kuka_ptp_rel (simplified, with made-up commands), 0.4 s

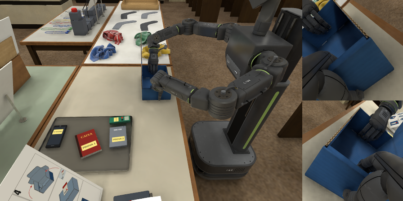R joints 85 46 -92 83 120 -62 -57, 538 -155 39, -3 2 -100, 8 100 2, 18, tips 13 32 103, 18 62 105, 3 64 105, -10 65 102, -23 64 92. L joints 81 38 -90 87 107 -58 -44, 528 84 13, -1 4 -100, -8 100 5, 5, tips 14 -29 104, 18 -45 103, 4 -47 103, -10 -47 102, -23 -48 91. Torso joints 565. Base. Camera 596 845 642, -2 -76 -65, -100 2 1

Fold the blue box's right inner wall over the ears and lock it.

R: PTP_REL {A1 -0.34, A2 0.07, A3 0.27, A4 -0.14, A5 0.38, A6 -0.04, A7 -0.37}
R: GRIP(1.5)
R: SET_thumb({thumb_x 0.8, thumb_y 4.9, thumb_z -2.6})
R: SET_index({index_x -0.6, index_y -3.6, index_z -1.0})
R: SET_middle({middle_x -0.1, middle_y -2.4, middle_z -0.3})
R: SET_ring({ring_x 0.0, ring_y -1.4, ring_z 0.1})
R: SET_little({little_x 0.1, little_y -1.9, little_z 0.0})
L: GRIP(0.0)
